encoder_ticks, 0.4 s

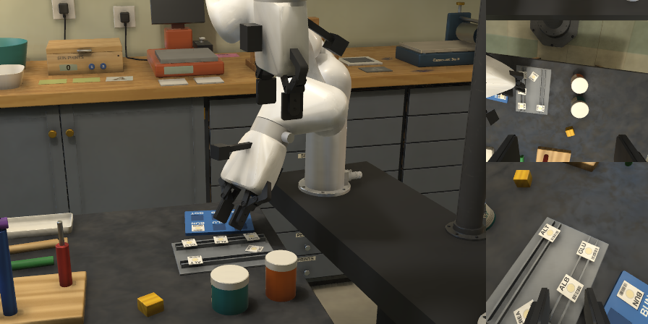R joints 165 -37 -99 148 73 -55 -53, 392 -49 61, 55 24 -80, 35 -93 -3, 36. L joints 51 -19 -14 117 -5 82 -141, 374 115 302, 0 0 -100, 0 100 0, 89. Camera 747 982 536, -32 -89 -33, -94 34 0
3920,1630,920,3736,2874,1420,1445,36,2628,1826,1893,3380,1997,2981,441,89

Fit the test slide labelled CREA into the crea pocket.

3894,1597,916,3822,2648,1443,1441,33,2628,1826,1893,3380,1996,2981,441,89
